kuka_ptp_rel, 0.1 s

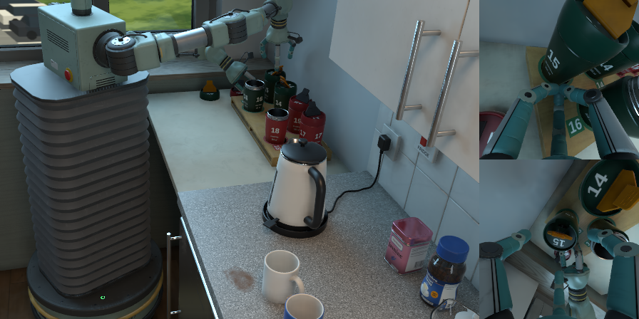R joints 101 22 -96 40 -110 100 2, 710 -242 1068, 20 11 -97, -95 27 -16, 98, tips 0 -57 146, 50 29 146, -49 29 146. L joints 63 -1 -63 55 -124 46 -61, 681 -179 920, 42 -71 -56, -19 -67 71, 0, tips 0 8 146, 7 -4 146, -6 -4 147. Torso joints 381. Base. Camera -810 -1651 1827, 60 62 -51, 74 -66 6

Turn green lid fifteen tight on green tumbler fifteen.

R: PTP_REL {A1 -0.29, A2 -0.11, A3 0.07, A4 -0.14, A5 0.00, A6 -0.28, A7 0.08}
R: GRIP(98.1)
